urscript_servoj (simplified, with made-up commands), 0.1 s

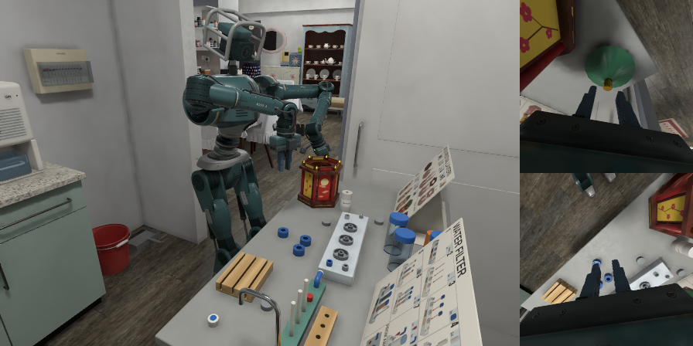R joints 112 43 -116 110 102 -75 81, 429 -179 1043, 0 0 -100, 33 94 0, 22. L joints 95 47 -124 122 -124 75 -53, 407 245 914, 28 25 -93, -68 74 0, 36. Torso joints 465. Base. Camera 982 -1077 1436, -55 75 -37, 80 60 1
right: servoj([1.9608, 0.7527, -2.0189, 1.9238, 1.7788, -1.3120, 1.4191])
right: rq_move(204)
left: servoj([1.6624, 0.8240, -2.1708, 2.1333, -2.1621, 1.3059, -0.9189])
left: rq_move(172)
set_torso([0.465])
set_base([0.000, 0.000, 0.0000])

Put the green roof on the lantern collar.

right: servoj([1.9605, 0.7520, -2.0189, 1.9223, 1.7785, -1.3130, 1.4187])
left: servoj([1.6578, 0.8240, -2.1720, 2.1309, -2.1676, 1.3017, -0.9164])
set_base([0.000, 0.000, -0.0001])
